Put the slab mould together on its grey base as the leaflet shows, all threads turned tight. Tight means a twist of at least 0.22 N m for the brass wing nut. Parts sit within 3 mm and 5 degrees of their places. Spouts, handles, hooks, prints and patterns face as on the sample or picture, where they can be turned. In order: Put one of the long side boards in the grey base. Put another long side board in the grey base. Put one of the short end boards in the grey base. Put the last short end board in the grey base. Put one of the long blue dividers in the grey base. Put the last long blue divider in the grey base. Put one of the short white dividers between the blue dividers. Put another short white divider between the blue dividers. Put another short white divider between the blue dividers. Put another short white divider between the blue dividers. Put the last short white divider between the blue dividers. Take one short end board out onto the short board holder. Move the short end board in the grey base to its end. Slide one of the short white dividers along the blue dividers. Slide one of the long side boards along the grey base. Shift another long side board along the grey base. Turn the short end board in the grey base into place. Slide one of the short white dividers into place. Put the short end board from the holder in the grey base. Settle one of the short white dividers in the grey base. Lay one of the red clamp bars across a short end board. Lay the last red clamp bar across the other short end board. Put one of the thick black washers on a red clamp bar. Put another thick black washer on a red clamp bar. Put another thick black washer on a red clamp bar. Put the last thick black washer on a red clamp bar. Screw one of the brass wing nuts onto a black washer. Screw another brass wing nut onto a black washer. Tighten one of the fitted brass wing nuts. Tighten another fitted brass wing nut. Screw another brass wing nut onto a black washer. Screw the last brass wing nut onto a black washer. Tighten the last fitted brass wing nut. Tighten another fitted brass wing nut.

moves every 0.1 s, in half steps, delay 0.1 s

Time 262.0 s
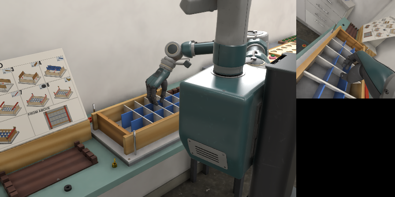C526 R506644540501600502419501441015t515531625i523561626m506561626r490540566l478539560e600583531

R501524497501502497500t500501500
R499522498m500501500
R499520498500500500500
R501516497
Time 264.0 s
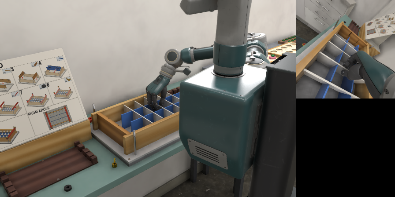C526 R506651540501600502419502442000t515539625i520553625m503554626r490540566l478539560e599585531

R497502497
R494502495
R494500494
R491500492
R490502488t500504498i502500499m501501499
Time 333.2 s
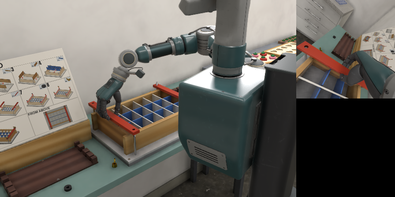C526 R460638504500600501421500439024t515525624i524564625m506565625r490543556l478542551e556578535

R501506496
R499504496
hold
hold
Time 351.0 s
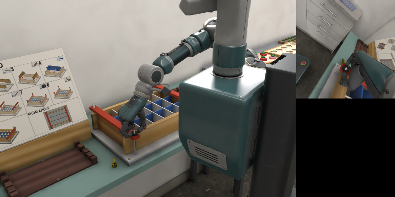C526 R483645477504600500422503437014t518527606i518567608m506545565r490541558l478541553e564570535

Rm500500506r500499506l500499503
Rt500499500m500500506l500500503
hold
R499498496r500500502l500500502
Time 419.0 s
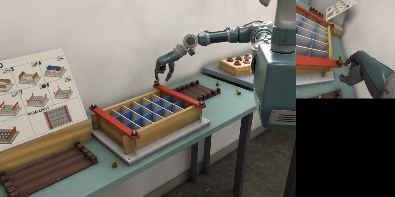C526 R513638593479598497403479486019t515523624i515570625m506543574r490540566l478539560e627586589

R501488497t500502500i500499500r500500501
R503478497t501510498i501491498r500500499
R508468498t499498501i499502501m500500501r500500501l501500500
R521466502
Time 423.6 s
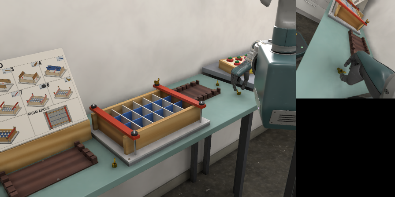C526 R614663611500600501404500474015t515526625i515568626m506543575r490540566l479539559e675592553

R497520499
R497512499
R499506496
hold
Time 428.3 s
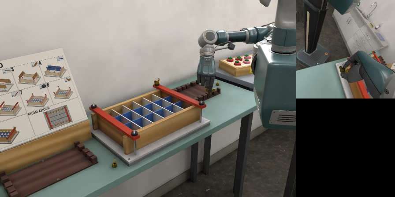C526 R560635547500600500487500401004t515533625i516560626m506544568r490541560l479540554e639587585

R458490434498476501500t501508497i501492497m500500498r500501498l500501499
R470500453500484500500t501509497i502491497m500500497l500501498
R482504468500488500500t500507498i501492498r500501498
R492506482t500505499i500496499
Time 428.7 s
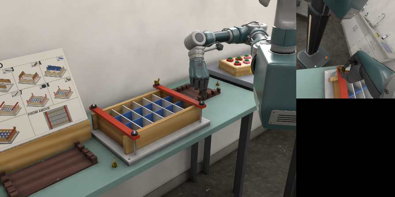C526 R551633533500600500506500400003t515534624i516559626m506544566r490542559l479541553e618587591

R498506492t500504499i500496499m500500501r500500501l500499501
R501504497m500500502r500499502
Rl500499502
hold
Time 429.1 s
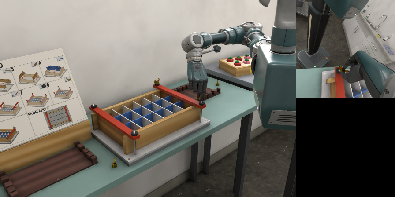C526 R549634531500600499509499400004t515533624i515560626m506544566r490542559l478540553e615587592

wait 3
Rm500500501
R505500496
hold
hold
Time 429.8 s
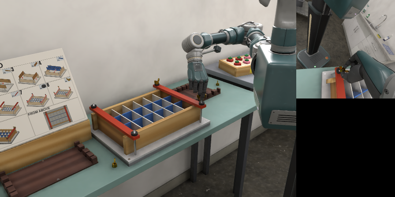C526 R550634531500600499509499400004t515533624i515560626m506544567r490542560l478540554e615587592

hold
R502500499
R504502499
R503504497
R503506497501498502500
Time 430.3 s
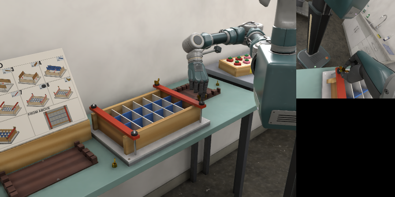C526 R550635531500600499509499400004t515533624i515560626m506544567r490542560l478540554e616587592

R503508497
R503510497
R503510497
R501506497
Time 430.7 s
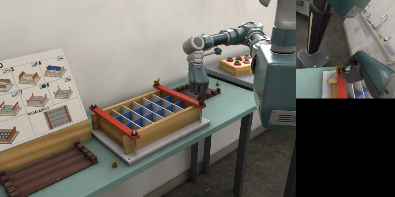C526 R550637531499600500509500400004t514533624i515560626m506544567r490542560l478540554e616587592

R502502499
R501498497t502505499i501494498
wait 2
R504500499
hold
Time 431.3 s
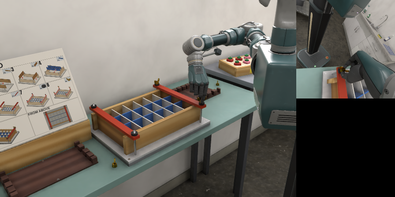C526 R550637531499600500509500400004t515533624i516560626m506544567r490542560l478540554e616587592

hold
R502500499496500499500t501503499i500496499
R501500502491500499500t500501500i500499500
R499500504487500498500t500499500i500501500
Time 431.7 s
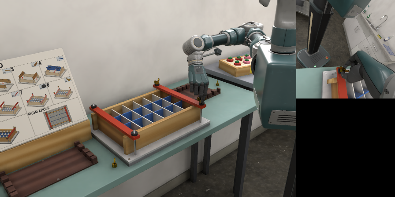C526 R550637531499600498510498400004t514533624i515560626m506544567r490542560l478540554e616587592

R499502504485500498500t500498500i500501500
R497502505485502498500t500497500i500501499
R497502505485502498500t500496500i500501499
R499500504487500498500t501493500i500506499m500500502r500500502l500500502
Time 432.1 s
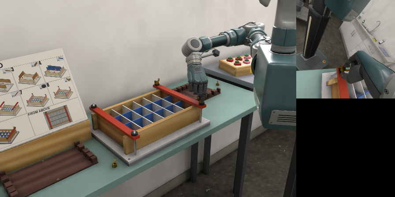C526 R550637532501599487509487401007t514532624i515564626m506544568r490542560l478540554e618587591

R497500503489498499500t501493500i500508499m500499503r500499503
R486500509494492500500i500507499m500499504r500498503
R474500517498486501500i500502500m500499503r500499503l500500502
R476500524500484500500m500500503
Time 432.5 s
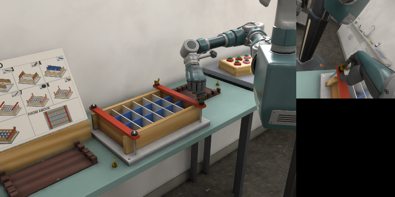C526 R548638533502598479511479403018t515524624i515572625m506543571r490540563l478540556e617588592

R489500531502484499500r500500502
R508500533502484499500i500495500m500501502r500500502l501500501
R523500526500484500500i500493500l501500501
R533498513500484500500i501492499
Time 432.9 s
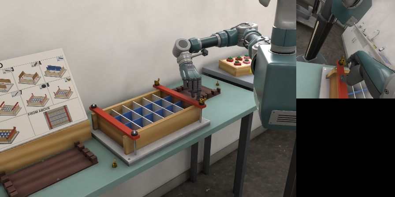C526 R546638539505598480523479405021t515524624i514576626m506543573r490540565l478540558e611588592

R537498497502484499500i501492499l500499501
R533500479502484499500
R523500466500482500500
R504500459500482500500i500502500
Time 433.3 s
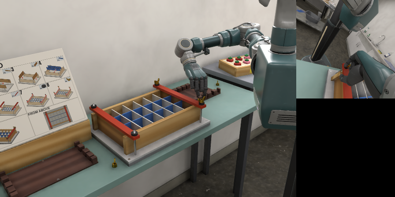C526 R552638540507598481534480408016t515524624i515565625m507544574r490540566l478539559e614588592

R487500458500484500500i500504501
R475500466500484500500i500506501
R466500477500484500500i500506501
R460500494500484500500i499506501
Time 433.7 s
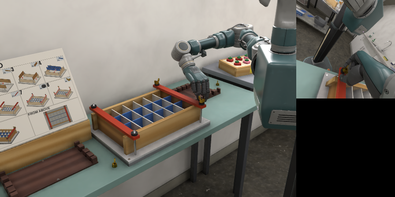C526 R551638533510598482545479413016t515524624i516566625m507544574r490540566l478539559e604589593

R461500510500486500500i499504500
R472500525500486500500i499501500
R487500533501484502500i499498500e483492499
R504500532501484502500i499495499e500492500
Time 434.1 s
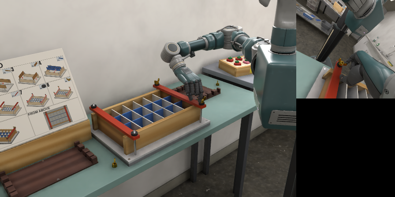C526 R543638534512598483555479419022t515524624i515576626m507544574r490540566l478539559e593591592

R519498528500484500500i500492499
R534500514502484499500i502491499
R540500500502484499500
R536500482500482500500i501497500
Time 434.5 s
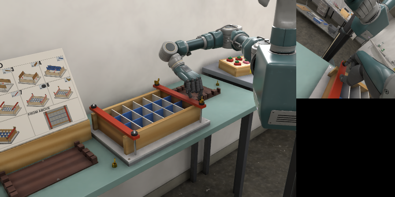C526 R546638540514598484564479426019t515523624i514570625m507544574r490540566l478539559e594590592

R525500467500482500500
R508500458500484500500i500502501
R492500456500484500500i499504501
R478500463500484500500i499505501
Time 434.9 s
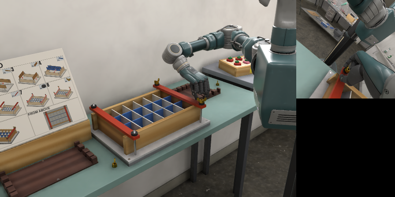C526 R551638535516598486573479435016t515524624i516565625m507544574r490540566l478539559e592590592

R468500472500484500500i499506500
R462500491500484500500i499505500
R463500508500486500500
R473500521500486500500
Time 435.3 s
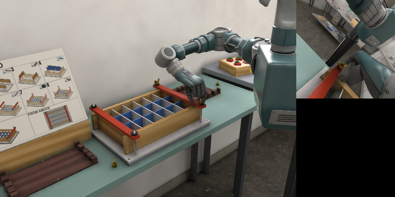C526 R545638530518598488581479445020t515524624i515574626m507544574r490540566l478539559e580592589

R486500530500484500500i500496499e489490497
R504498532501484502500i500493499e504494501
R520498529501484502500i501492499e516496505
R535500518500484500500i501493500
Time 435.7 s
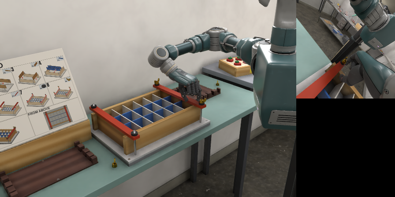C526 R541638535519598490587479455021t515524624i514575625m507544574r490540566l478539559e577591588

R539500503502482499500i501495500
R536500482502482499500
R527500466500482500500
R514500458500484500500i500504501
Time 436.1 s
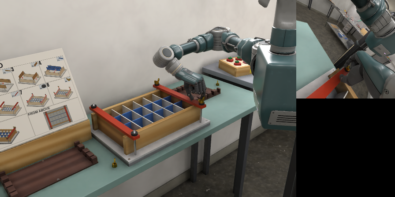C526 R548639537520598493592479466016t515523624i515565625m507544574r490540566l478539559e580591589

R499500456500484500500i500505501
R481500460500484500500i500506501
R469500470500486500500i499505500
R464500486500486500500i499502500e456492480
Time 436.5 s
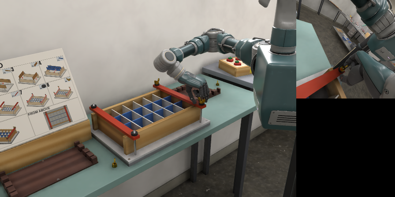C526 R548639529521598496595479478019t515524624i516570626m507544574r490540566l478539559e571592586

R463500503500484500500e466476486
R472500519498484501500i499496499e481470491
R486498530500484500500i500494499e498478501
R502498533501484502500i501492499
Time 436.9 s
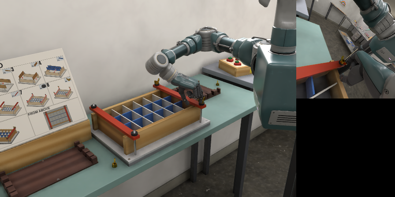C526 R541639529522598497597478489022t515524624i514576626m507544574r490540566l478539559e563588583

R518500532503484501500
R532500521500484500500i501495500
R541500504500482500500
R539500484500482500500i500502500
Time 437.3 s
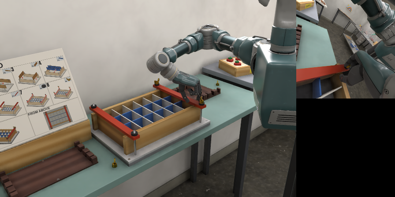C526 R543639535521598500598479500017t515523624i515566625m507544574r490540566l478539559e566587584

R532500469500484500500i500504501
R518500459500484500500i500505501
R503500455500484500500i499506501
R485500459500484500500
